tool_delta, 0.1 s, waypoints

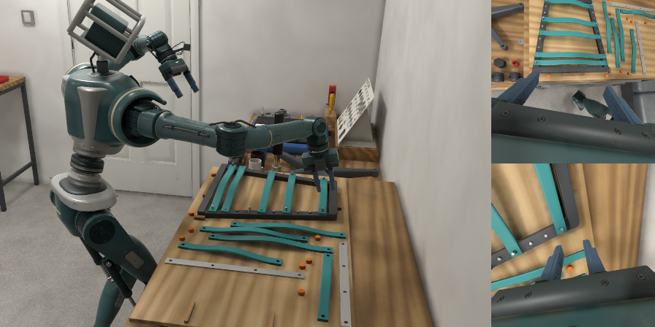R 278 704 1517, 25 97 -4, 95 -25 -16, 34. L -196 481 1819, 53 80 -28, -39 -7 -92, 110. Base. Camera 1641, 1 38 92, 100 -3 0

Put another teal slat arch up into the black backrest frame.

R400507502500500500500 L500500500500500500500 B500500500
